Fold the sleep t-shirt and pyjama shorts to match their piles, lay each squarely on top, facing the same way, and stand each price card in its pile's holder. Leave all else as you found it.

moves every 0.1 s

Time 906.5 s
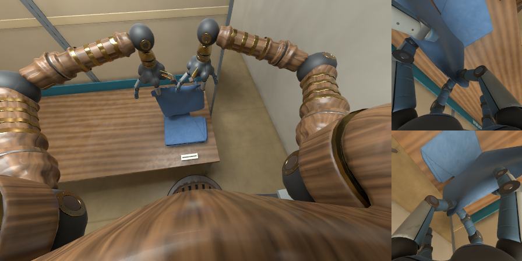C563 R500636390487599506466490593003t500486675i616500677m500509674r378500675e608580354 L447635382493599508534510407004t500512675i615500677m500489675r385500677e364572321

R499509518506500501500 L499507520505501501500
R499515517507500501500 L498513520507500501500e504504503
R501520508507501501500e504510496 L500518511508500501500
R501522498508501501500e506511494 L500521501509500501500
R502523491508500501500 L501524492509500501500
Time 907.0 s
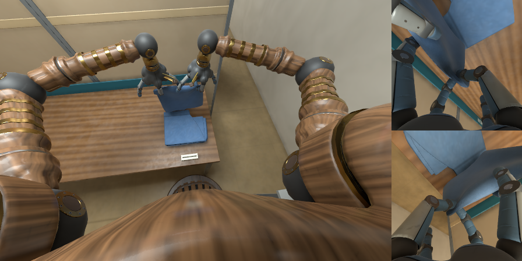C563 R500645397485597518467478592003t500487675i616500677m500510674r378500675e610584352 L447644390491598519533521408004t500512675i615500677m500489675r385500677e364575321

R502523487507500501500 L502525487508500500500e496528490
R502522484506500501500 L502523485506501500500e495527489
R502519483506500501500 L502521483505501501500e496520491
R502517483505500501500 L502519482505500501500e497515492
R502516483503500501500 L503517482504500500500
